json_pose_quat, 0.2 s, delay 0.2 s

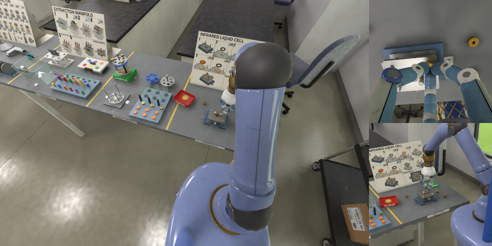R 509 33 76, -1 0 -100, -70 -72 0, 4, tips 0 -10 147, 8 5 145, -9 5 146. Base. Camera 6 164 702, 52 10 -85, 18 -98 0
{"arm": {"position": [0.509, 0.033, 0.076], "rotation": [0.001, -0.927, 0.375, 0.004], "gripper": 0.004, "thumb": [0.000, -0.010, 0.147], "index": [0.008, 0.005, 0.145], "middle": [-0.009, 0.005, 0.146]}, "base": [0.000, 0.000, 0.000]}

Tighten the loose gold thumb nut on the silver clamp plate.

{"arm": {"position": [0.510, 0.034, 0.081], "rotation": [-0.001, -0.862, 0.506, 0.003], "gripper": 0.012, "thumb": [0.000, -0.011, 0.147], "index": [0.010, 0.005, 0.147], "middle": [-0.017, 0.010, 0.151]}}
